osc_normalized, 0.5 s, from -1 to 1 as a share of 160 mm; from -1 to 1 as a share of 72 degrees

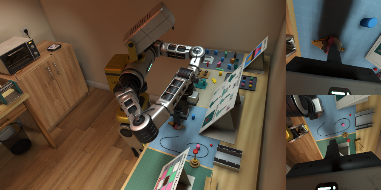R 328 -200 263, 0 0 -100, 98 -18 0, 0. L 273 -64 21, 0 0 -100, 98 -20 1, 0. Base. Camera 420 -918 982, -29 72 -64, 95 28 -12

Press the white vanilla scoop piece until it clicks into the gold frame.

[-0.002, -0.004, 0.003, 0.000, 0.000, 0.000, 1.00, -0.002, -0.001, -0.051, 0.000, 0.000, 0.000, 1.00, 0.000, 0.000, 0.000]
